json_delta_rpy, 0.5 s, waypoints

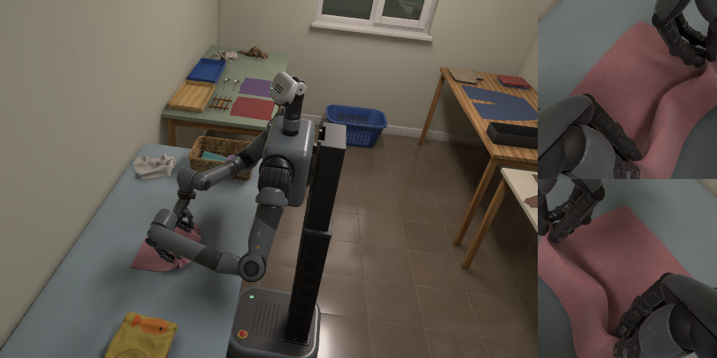R 411 93 867, -51 -1 -86, 79 39 -47, 0, tips 17 39 124, 24 55 124, 6 54 126, -13 48 121. L 409 264 870, -50 0 -87, -81 36 47, 0, tips 14 -37 124, 24 -52 125, 6 -55 124, -13 -48 121. Base. Camera -18 1423 2098, 7 -82 -57, -98 -15 9

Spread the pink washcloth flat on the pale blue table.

{"right": {"position": {"x": -0.9, "y": -5.7, "z": -21.3}, "rotation": {"roll": 1.5, "pitch": -12.2, "yaw": 5.3}, "thumb": {"thumb_x": 3.8, "thumb_y": 31.5, "thumb_z": -14.5}, "index": {"index_x": -1.5, "index_y": -14.6, "index_z": -6.1}, "middle": {"middle_x": 0.0, "middle_y": -13.9, "middle_z": -6.9}, "ring": {"ring_x": -0.6, "ring_y": 0.7, "ring_z": -0.1}}, "left": {"position": {"x": -0.9, "y": 4.4, "z": -19.8}, "rotation": {"roll": -1.3, "pitch": -12.3, "yaw": -2.8}, "thumb": {"thumb_x": 6.2, "thumb_y": -32.8, "thumb_z": -15.2}, "index": {"index_x": -1.6, "index_y": 19.1, "index_z": -8.2}, "middle": {"middle_x": 0.0, "middle_y": 8.9, "middle_z": -3.9}, "ring": {"ring_x": -0.3, "ring_y": 0.8, "ring_z": 0.5}}, "base": {"forward": -0.1, "left": 0.0, "turn_left": 0.0}}
